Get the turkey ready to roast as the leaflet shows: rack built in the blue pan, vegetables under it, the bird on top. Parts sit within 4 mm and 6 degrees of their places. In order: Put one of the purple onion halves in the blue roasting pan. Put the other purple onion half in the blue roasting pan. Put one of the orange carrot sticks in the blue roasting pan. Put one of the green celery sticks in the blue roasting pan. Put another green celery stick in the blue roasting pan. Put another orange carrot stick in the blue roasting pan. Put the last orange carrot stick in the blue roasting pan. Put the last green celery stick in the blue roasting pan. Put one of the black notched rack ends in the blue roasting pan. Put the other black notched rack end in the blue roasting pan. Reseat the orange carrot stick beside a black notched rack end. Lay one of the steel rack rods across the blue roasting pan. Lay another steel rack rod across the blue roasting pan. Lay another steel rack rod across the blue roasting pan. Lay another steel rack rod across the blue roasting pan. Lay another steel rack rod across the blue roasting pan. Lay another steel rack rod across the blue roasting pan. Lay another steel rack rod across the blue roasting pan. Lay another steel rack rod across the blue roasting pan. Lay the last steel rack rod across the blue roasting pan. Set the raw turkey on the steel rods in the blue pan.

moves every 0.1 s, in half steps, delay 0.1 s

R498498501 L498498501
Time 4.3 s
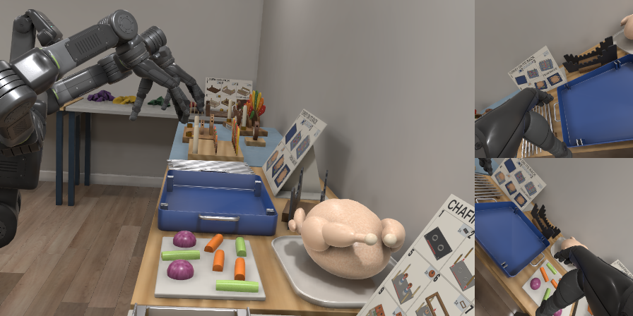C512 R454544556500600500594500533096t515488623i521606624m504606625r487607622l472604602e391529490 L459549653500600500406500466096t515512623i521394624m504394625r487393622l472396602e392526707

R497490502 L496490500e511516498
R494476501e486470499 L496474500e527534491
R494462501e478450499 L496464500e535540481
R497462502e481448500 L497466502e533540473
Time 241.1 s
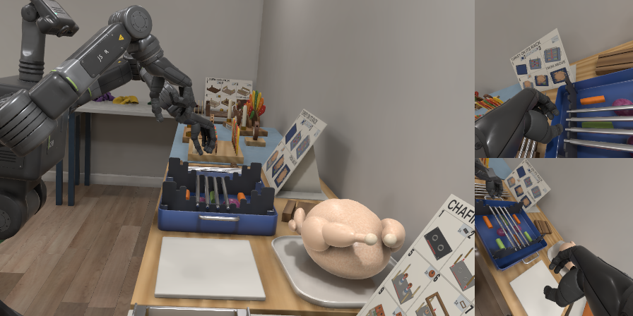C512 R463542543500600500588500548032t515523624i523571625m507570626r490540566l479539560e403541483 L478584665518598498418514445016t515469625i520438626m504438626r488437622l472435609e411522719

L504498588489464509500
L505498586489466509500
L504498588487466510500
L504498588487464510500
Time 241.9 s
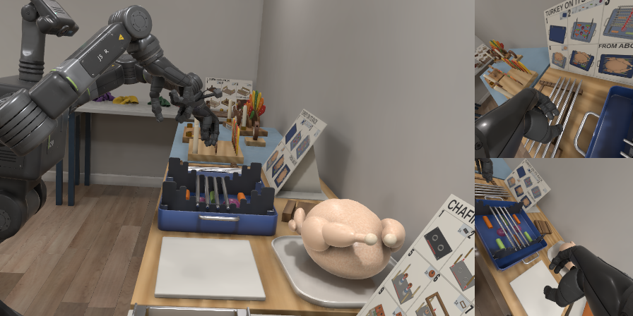C512 R463542543500600500588500548032t515523624i523571625m507570626r490540566l479539560e403541483 L481584701508599487454492412016t515469625i520438626m504438626r488437622l472435609e400527730

L503500587489464509500e492506507
L503510582489464509500
L503524575489466509500
L502544564487466510500
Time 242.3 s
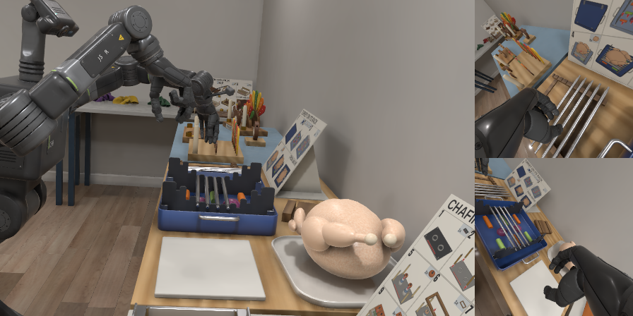C512 R463542543500600500588500548032t515523624i523571625m507570626r490540566l479539560e403541483 L482586718506598479479481404016t515469625i520438626m504438626r488437622l472435609e399529732

L502558557487466510500
L502562550489466509500
L503562547491466508500
L500552539491472505500
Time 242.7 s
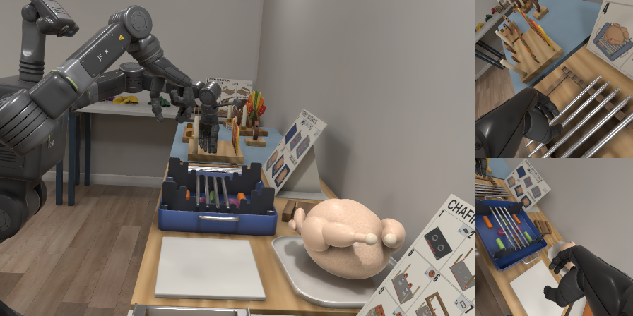C512 R463542543500600500588500548032t515523624i523571625m507570626r490540566l479539560e403541483 L482598730505596472504472404016t515469625i520438626m504438626r488437622l472435609e402535731

L498536527493480504500
L498518515497490502500
hold
hold
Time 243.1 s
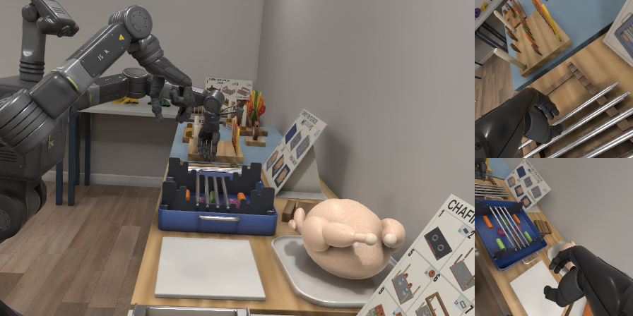C512 R463542543500600500588500548032t515523624i523571625m507570626r490540566l479539560e403541483 L482605735506595468517468407016t515469625i520438626m504438626r488437622l472435609e405540730

hold
hold
L499504498e502496496
L499514498
L499524498
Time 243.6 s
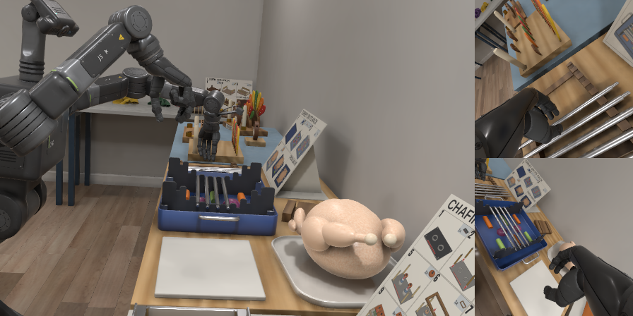C512 R463542543500600500588500548032t515523624i523571625m507570626r490540566l479539560e403541483 L483606735505595468517468407016t515469625i520438626m504438626r488437622l472435609e405539730

L496532498500498500500
L498534497
L499530498
L497522499
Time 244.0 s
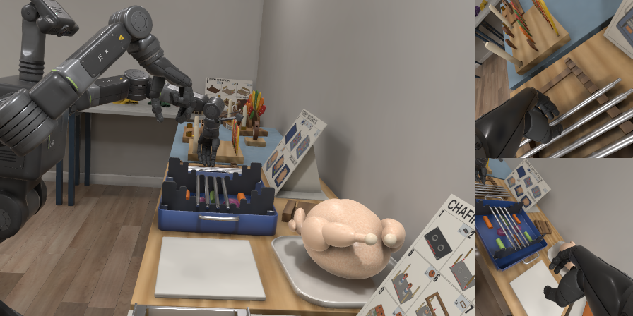C512 R463542543500600500588500548032t515523624i523571625m507570626r490540566l479539560e403541483 L483612734506595468518468407016t515469625i520438626m504438626r488437622l472435609e406542730

L497512499
Lt500500499
Lt500500499
Lt500495500i501503500m500503500r500503500l500503500
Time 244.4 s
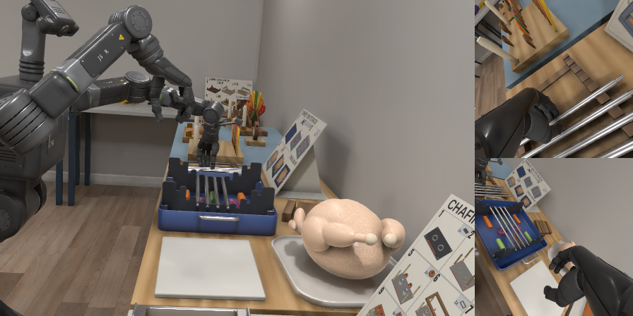C512 R463542543500600500588500548032t515523624i523571625m507570626r490540566l479539560e403541483 L483615734506595469518468407016t515468625i520438626m504438626r488437622l472435609e407543730

Li501506500m500506500r500505500l500505500
Lr500505500l500505500
Lt500499500i500506500m500501500r500505500l500506500
Lt500495498i499502499m500502499r500504500l500506500
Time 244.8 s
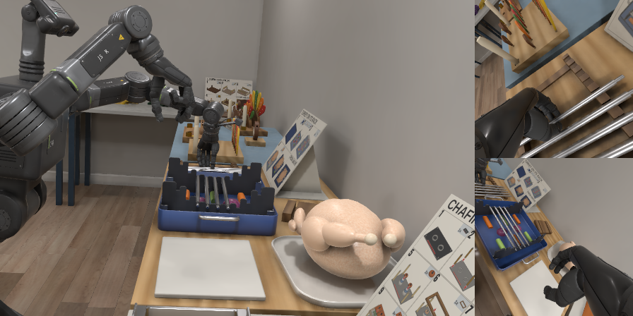C512 R463542543500600500588500548032t515523624i523571625m507570626r490540566l479539560e403541483 L483615734506595469518468407009t515466625i522441626m504442626r488441622l472440609e407543730

L499498498t501489496i499504498m500503498r500502499
Lt501483494i499506497m500505498r500503499
Li500507497
Lr500503499
